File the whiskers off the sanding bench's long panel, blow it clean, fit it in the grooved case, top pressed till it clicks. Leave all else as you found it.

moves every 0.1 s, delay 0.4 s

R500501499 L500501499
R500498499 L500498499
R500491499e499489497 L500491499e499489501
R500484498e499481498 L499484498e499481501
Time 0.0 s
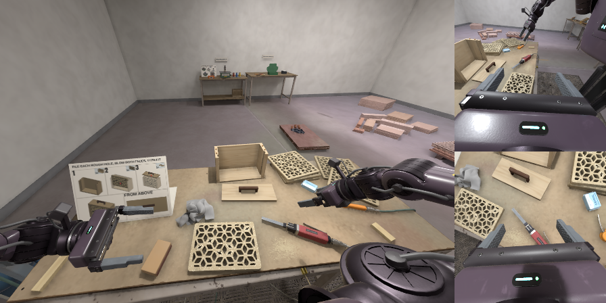C535 R579620343468583546585504553110e615532244 L451598300596522519519502402110e379590209

R500483498e499478499 L499483498e500479501
R500488499e499484499 L500488499e500484502
R500495499e499492499 Le499492502
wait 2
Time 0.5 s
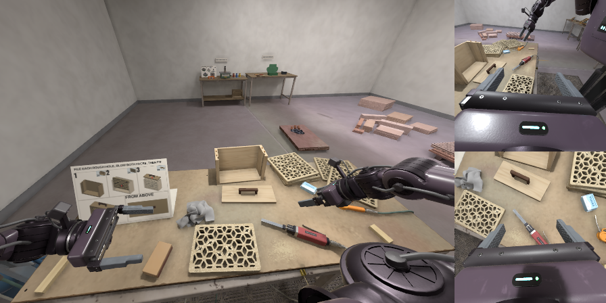C535 R579620343468583546585504553110e615532243 L451598300596522519519502402110e379590209

R499500499
hold
hold
hold
B499498498
B497491494
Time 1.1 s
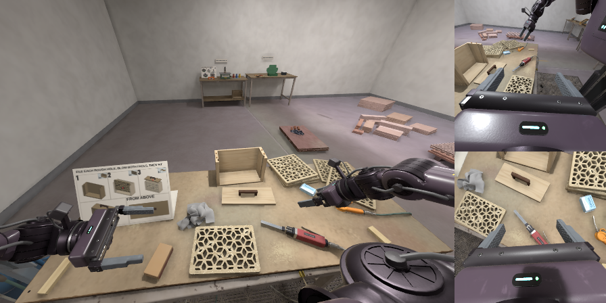C535 R579620343468583546585504553110e615532244 L451598300596522519519502402110e379590209

B494482488
L504500499 B490473481
B487465475
B484458470
B482452466
B480447463
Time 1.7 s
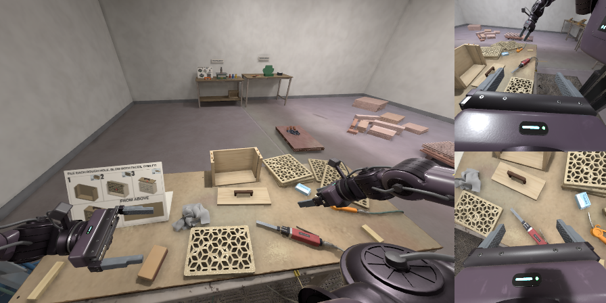C535 R580620343468583546585503553110e617532244 L452598300596522519519502402110e381590209

B479444461
B478443460
B478443459
B478443460
B479446462
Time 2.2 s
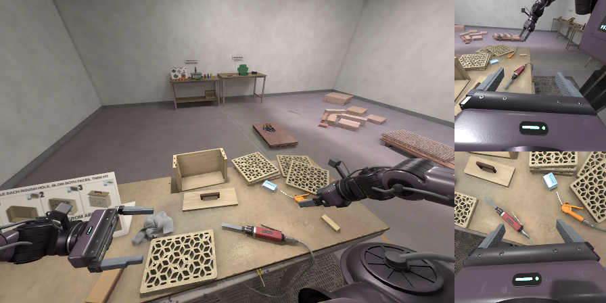C535 R579620343468583546585504553110e616532243 L451598299596522519519502402110e380590208

B481451465
B484456469
B487463474
B489471479
B492479485
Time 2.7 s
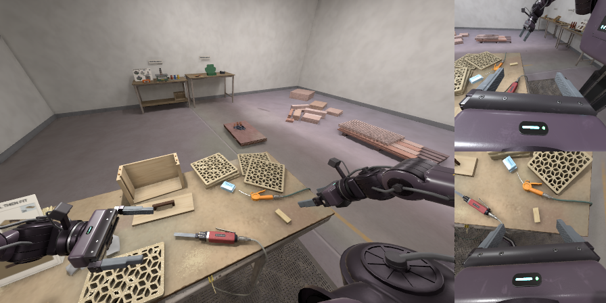C535 R579621343467583546585504553110e614532243 L451598299596522519519502402110e378590208

B496488491
hold
hold
hold
hold
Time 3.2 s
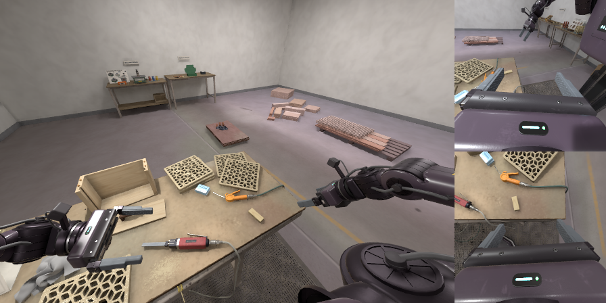C535 R578620343467583546585504553110e614532243 L450598299596522519519502402110e378590208

L503500499
hold
hold
hold
hold
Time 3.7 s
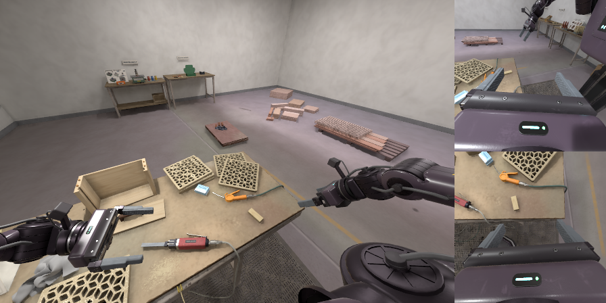C535 R579620343468583546585504553110e616532244 L451598300596522519519502402110e379590209

hold
R488505497500497500500 L495506496498495501500
R474511496500493500500 L489512494496490502495
R459515495501489500500 L482518491494485503500
R449519494501486500500 L477523489492481503491
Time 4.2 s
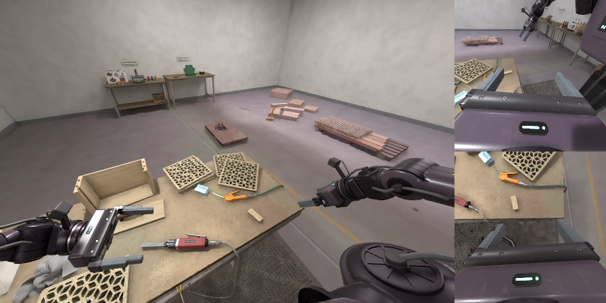C535 R579620343468583546585504553110e615532244 L451598300596522519519502402110e379590209

R445521493501485500500 L474525488491479503500
R444521493501484500500e506518537 L474525488491479504497
R445521493501484500500e504522540 L475526488491479504500
R445520493501485500497e501524542 L475526487491479504496
R446521493501485500500 L474526487491479504500
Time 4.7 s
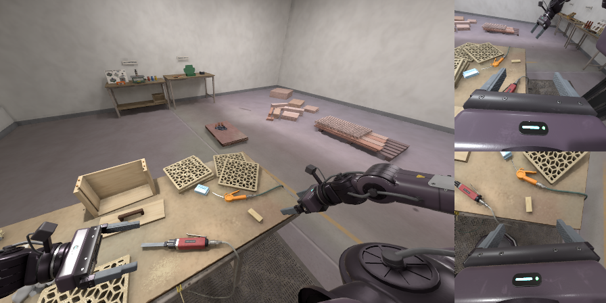C535 R556629341458582538571503570110e619536258 L441608295585531543547492412101e379584188

R446521493501485500496 L474526487491479504497
R446521493500485500506 L474525486491479504500
R446520493500485500500 L473525486491479504496
R446520493501485500500 L473526485491479504500
R446521493501485500500 L473526485491479504497
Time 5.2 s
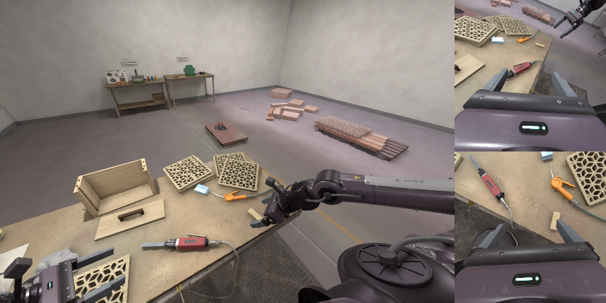C535 R525640337449582526547502588108e618552284 L426622289559547565579483441091e381560172

R446521493501485500500 L473526484491478505500
R446520492501485500500e460532534 L472526484491479505496
R448519492501485500503e457526531 L473525483491479504500
R452518494501486500500 L473525483491479504497
R463515494500489500495 L474525483491479504500
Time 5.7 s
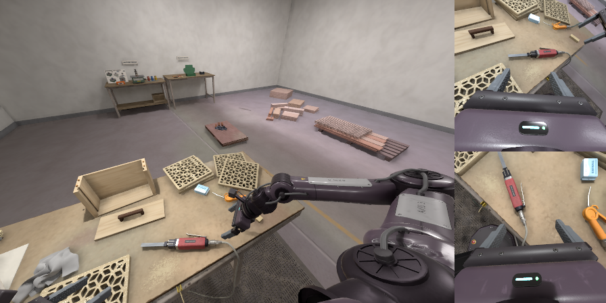C535 R494652334444582510519501598106e603575307 L411636281525563573597483481084e383547171

R474510496500493501500 L474525482491479504496
R488505498 L476524482491480504500
R498502499500499500505 L478522484491481504500
L483517487493485504500
L488512491495490503500
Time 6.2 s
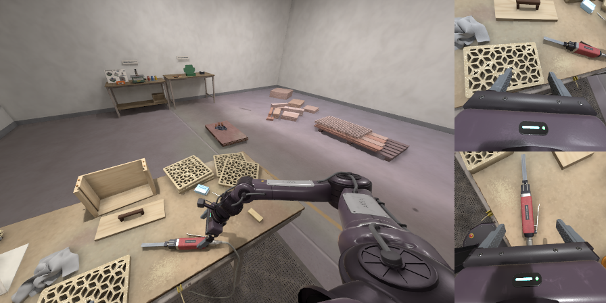C535 R471660331443582497496500600109e583588319 L396650271491576564597491524073e383550171

L494507495497495501500
L499503498499498500503
L501501499
hold
hold
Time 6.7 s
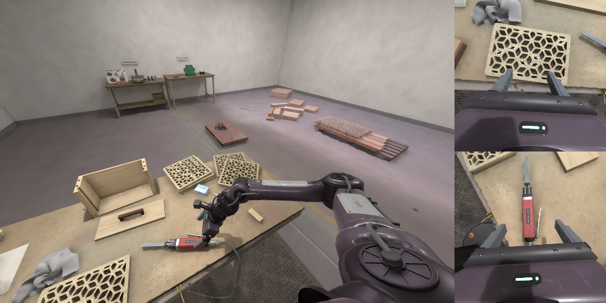C535 R470661331443582497495500600104e582588319 L387658265473582550588500547073e382557171

L501501499501500500497
hold
hold
hold
hold
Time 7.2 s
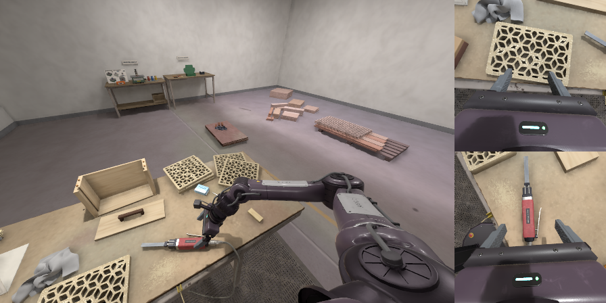C535 R470661331443582497495500600104e582588319 L387658265473582551588500548076e382557171

hold
R501501499 L501502499
L502502499
hold
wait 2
R501501500 L498507506500501500500
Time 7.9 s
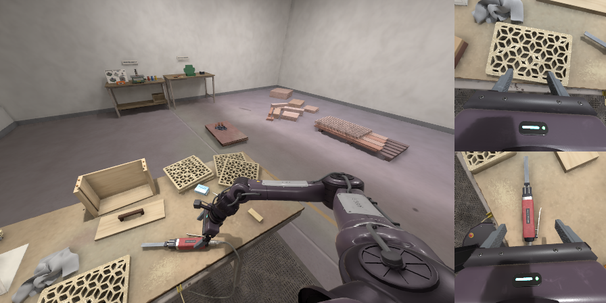C535 R470661331443582497495500600104e582588319 L387658265473582551588500548072e382557171

L494514513500502500500
L490520520500502500500
L487524526500503500500
L486527529500504500500
L486528529500503500500
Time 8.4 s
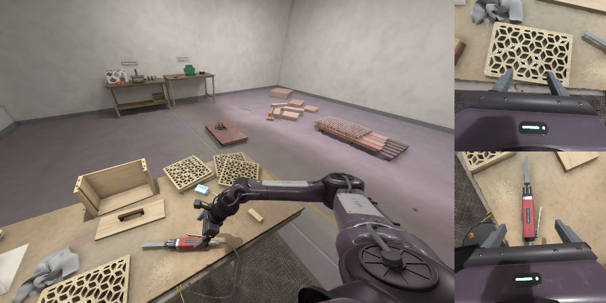C535 R470661331443582497495500600104e582588319 L386661268474582551589500546072e381563172

L490524523500502500500
L494519515500502501500
L496513507
R501501499 L499508502
L504504494501499500500
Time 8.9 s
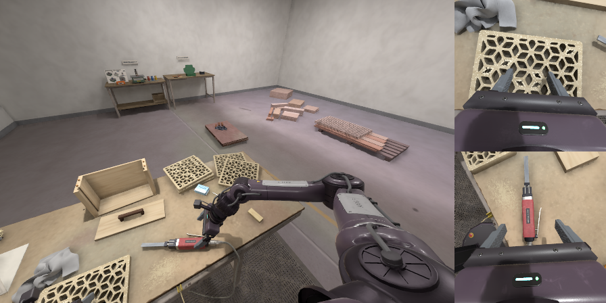C535 R471661331443582497495500600104e582588319 L378675283477582552591499541072e384586178

L508502485
L513502476500498500500
L517502469499497500500
L518502467499497499500
L517502469500497499500
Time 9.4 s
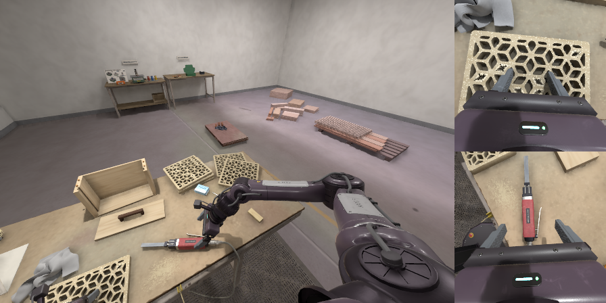C535 R471661331443582497495500600104e582588319 L379679282476582553591500541072e384588177

L514503475
L510502482500498500500
L506496489
L503488495
L501484498
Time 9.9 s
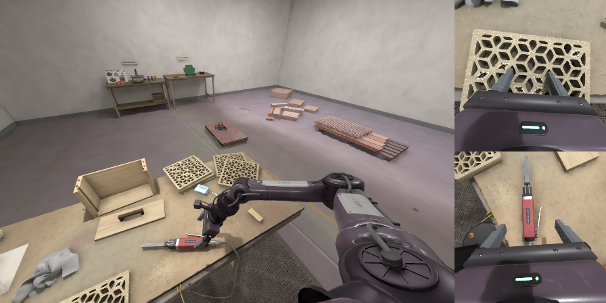C535 R470661331443582497495500600104e582588319 L386679267474582551589500545073e383578172

L501485499
L501492500
hold
L501501499
hold
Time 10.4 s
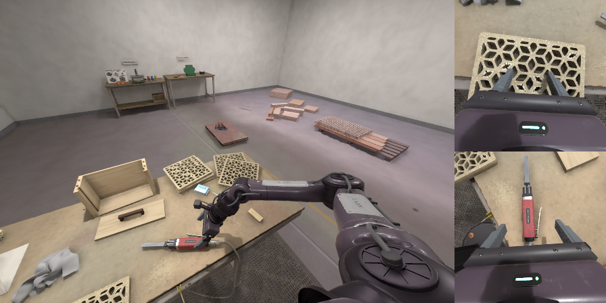C535 R470661331443582497495500600104e582588319 L388672264473582551588500547072e382570171

L502501498501500499497
L505501495504498496500
L510501490509495493490
L515500484515492490500
L518499479520489487496
L519499476522488485500
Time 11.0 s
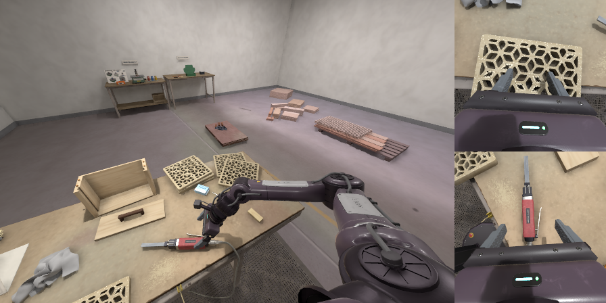C535 R470661331443582497495500600104e582588319 L388672264474581552588498547072e382568171

L519499476522488485496
L518499477522488486500
L516500479522488486497
L513503483523488485500
L510507486523488485500
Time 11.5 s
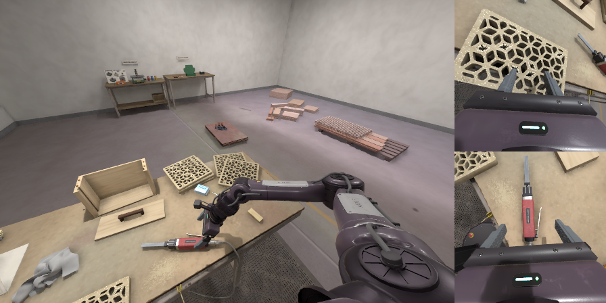C535 R470661331443582497495500600104e582588319 L397671253481567572573461556054e383566170

L506510491522488485500
L503512495522488485500
L502513497522488485500e530539489
R501503500 L501514498521488485500e538537485
R499513498500501500500 L500515498521488484500e547535484
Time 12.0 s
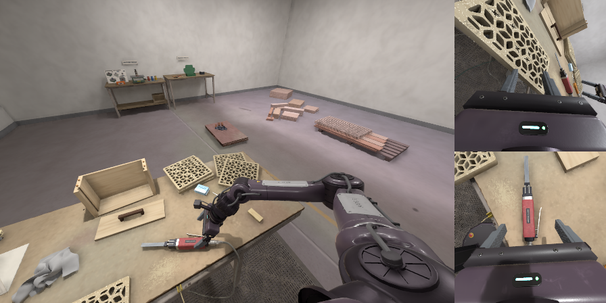C535 R470661331443582497495500600104e582588320 L404672244477538590544422544051e391586163

R497524497 L498514499520488485500e551532487
R492532497501501501500 L493512508515490489500e539524496
R489535497 L489508518510494493500e521516503
R487531498500501500500 L488505523505497497500
R487524499 L489503520
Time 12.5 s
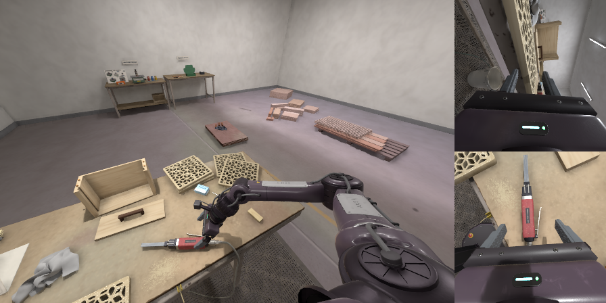C535 R470665331443582497496500600104e580591319 L404679243463508593509401512051e416609157

R490517498 L491501516
R493511498500500500460 L495501511500500500460
R497506499500500500460 L498501505500500500460
R500502500500500500460 L500501501500500500460
hold
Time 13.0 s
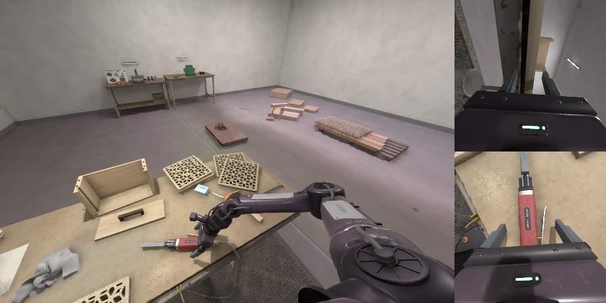C535 R463680330443582498497500600104e572598319 L398682252456500590500400500051e422616160

R500500500501501500460 L500501499500500500460
R500501500500500500460 L500501499500500500469
R501501499500500500460
R500501498500500500460
R501501497500500500460
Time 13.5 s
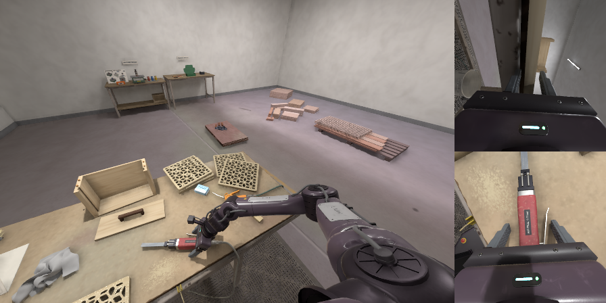C535 R462682330443582498497500600072e570599319 L397682255456500590500400500024e421616161

R501501500500500501490
R500501501500500501490
R500501501500500500490
R501501501500500500490
hold
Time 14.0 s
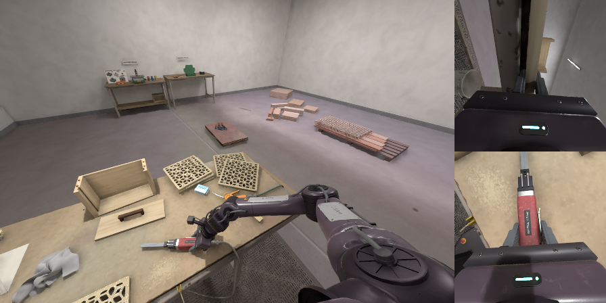C535 R462682329443582499498500600043e571599319 L397682255456500590500400500018e421616161

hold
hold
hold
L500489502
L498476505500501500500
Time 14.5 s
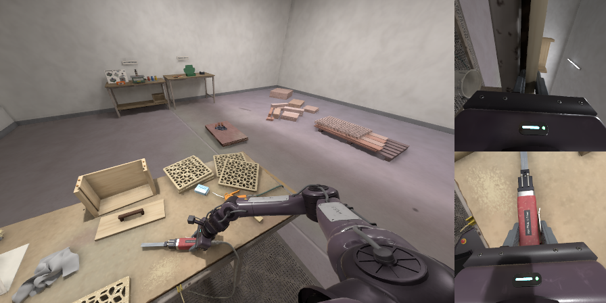C535 R462682330443582498498500600043e571599319 L397682255456500590500400500018e421616161

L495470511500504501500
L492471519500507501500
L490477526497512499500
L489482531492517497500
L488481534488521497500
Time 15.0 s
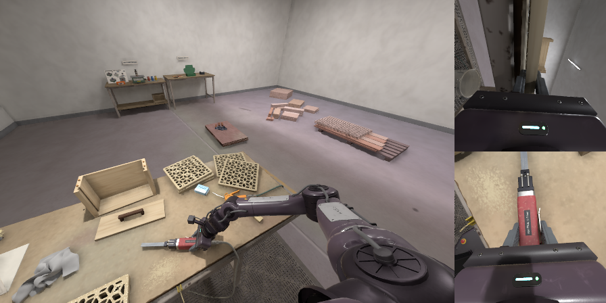C535 R462682330443582499498500600043e571599319 L396675256457501590499400501023e414610159

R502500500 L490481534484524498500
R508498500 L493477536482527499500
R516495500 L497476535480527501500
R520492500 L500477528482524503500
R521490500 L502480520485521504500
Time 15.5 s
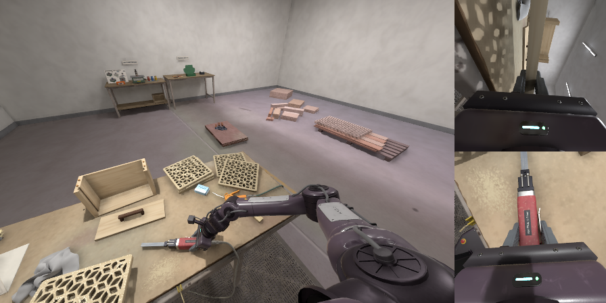C535 R462682330443582499498500600043e571599319 L391662273486517598497401517018e391587165

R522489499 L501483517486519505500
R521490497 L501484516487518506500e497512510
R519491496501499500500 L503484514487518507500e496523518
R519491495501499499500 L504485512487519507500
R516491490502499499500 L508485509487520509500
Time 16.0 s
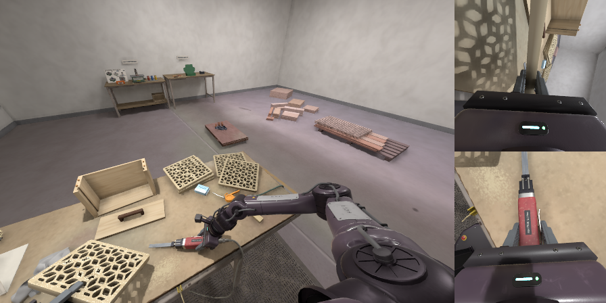C535 R472679329443582499498500600043e581594316 L390651288528551582516414548018e382571172

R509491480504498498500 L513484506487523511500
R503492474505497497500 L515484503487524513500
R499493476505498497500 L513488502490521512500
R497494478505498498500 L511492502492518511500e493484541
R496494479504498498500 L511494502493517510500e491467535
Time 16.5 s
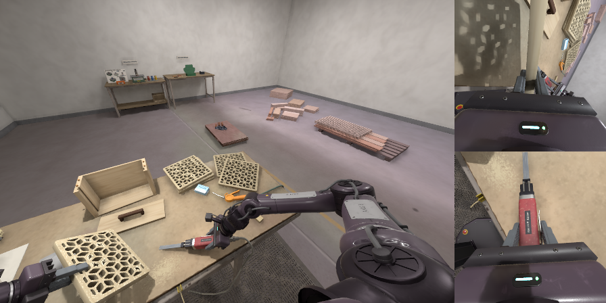C535 R481674326444583501496497600043e590589314 L392642294543575551549434557018e379585190

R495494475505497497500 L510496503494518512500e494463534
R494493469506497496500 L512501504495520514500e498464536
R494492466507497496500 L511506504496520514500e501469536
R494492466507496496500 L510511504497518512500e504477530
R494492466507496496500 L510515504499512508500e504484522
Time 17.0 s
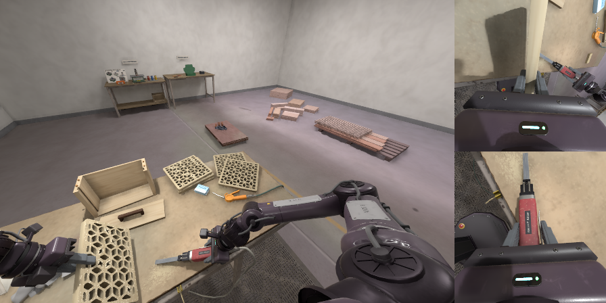C535 R480670313449586506492488599043e588591314 L399637296537591518581458541018e376575212

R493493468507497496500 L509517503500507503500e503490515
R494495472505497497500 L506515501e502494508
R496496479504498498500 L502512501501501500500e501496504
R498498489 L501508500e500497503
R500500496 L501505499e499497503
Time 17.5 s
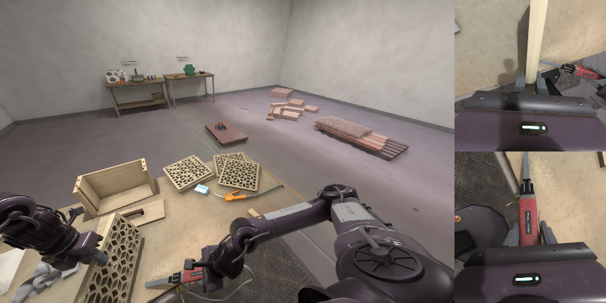C535 R476666295455588515484475596043e576599316 L404643298520598503597479515018e377565225

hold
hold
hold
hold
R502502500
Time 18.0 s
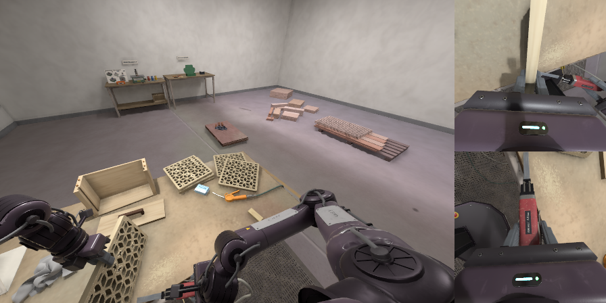C535 R474664288458589519481471594043e570602317 L405646299521598503597479513018e377564227

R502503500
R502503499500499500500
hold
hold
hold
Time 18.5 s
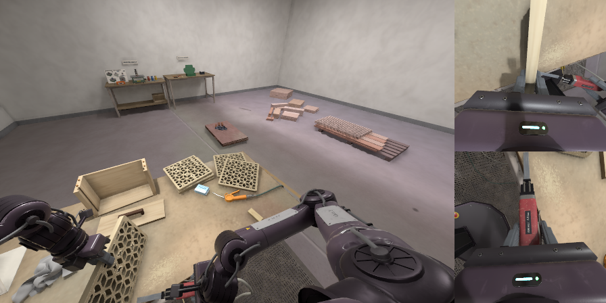C535 R474664288458589519482471594043e571602317 L405646299521598503597479513018e377564226

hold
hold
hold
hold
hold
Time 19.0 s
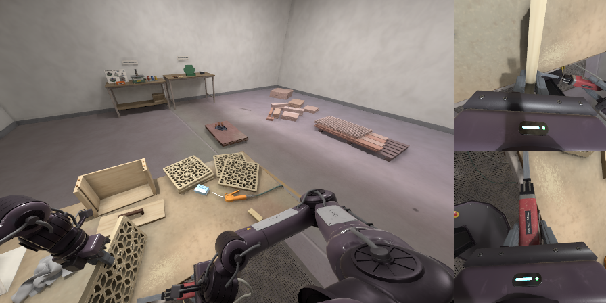C535 R474665288458589518481471594043e570602317 L405646299521598504597479513018e377564226

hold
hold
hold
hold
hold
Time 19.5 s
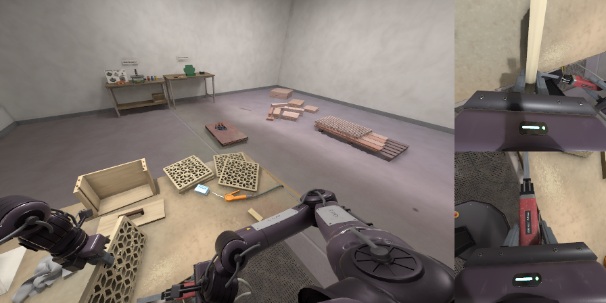C535 R474665288458589518481471594043e570602317 L405646299521598504597479513018e377564226

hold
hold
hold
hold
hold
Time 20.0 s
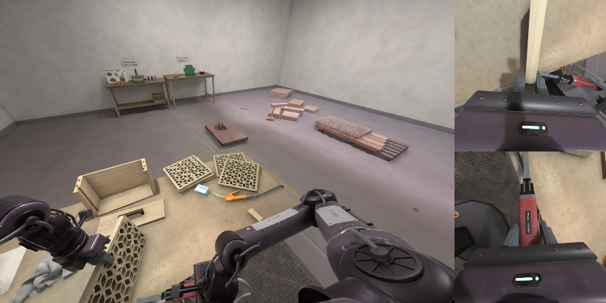C535 R474665288458589518481471594043e570602317 L405646299521598504597479513018e377564226

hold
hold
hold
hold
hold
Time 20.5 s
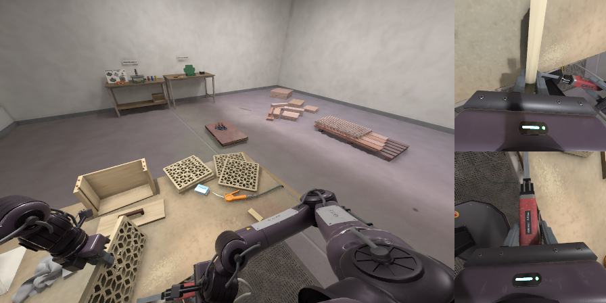C535 R474665288458589518481471594043e570602317 L405646299521598504597479513018e377564226

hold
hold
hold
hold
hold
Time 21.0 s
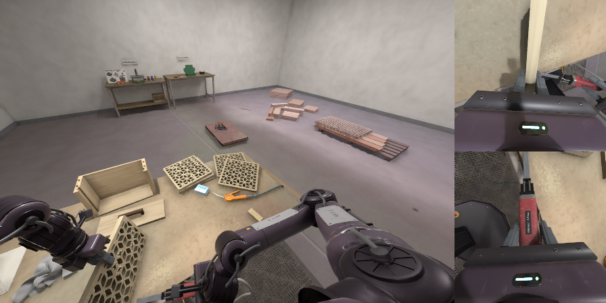C535 R474665288458589518481471594043e570602317 L405646299521598504597479513018e377564226

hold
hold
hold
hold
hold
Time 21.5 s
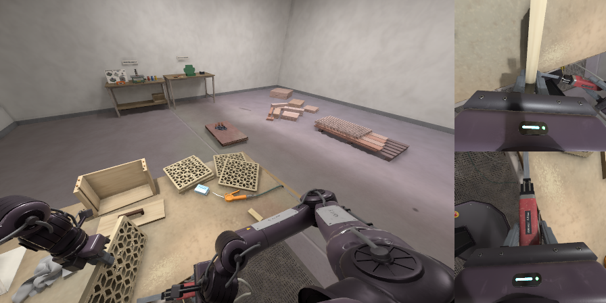C535 R474665288458589518481471594043e570602317 L405646299521598504597479513018e377564226

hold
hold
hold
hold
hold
